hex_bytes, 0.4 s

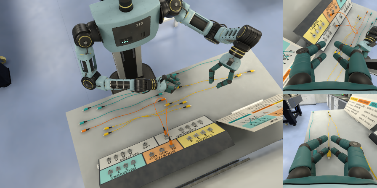R 172 1000 489, 93 33 19, 20 -1 -98, 6, tips 19 -12 129, 19 10 129, -19 10 129, -19 -11 129. L 306 777 383, -43 71 -56, -79 1 61, 20, tips 19 18 131, 19 -18 131, -19 -17 131, -19 17 131. Base. Camera 1075, -3 92 39, 100 3 0

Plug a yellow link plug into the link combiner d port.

76CCC090382980180CE118007F081180082E81280082E8128007E181A8027FD804800800800D2B800800800800800800800800800800800800800800800
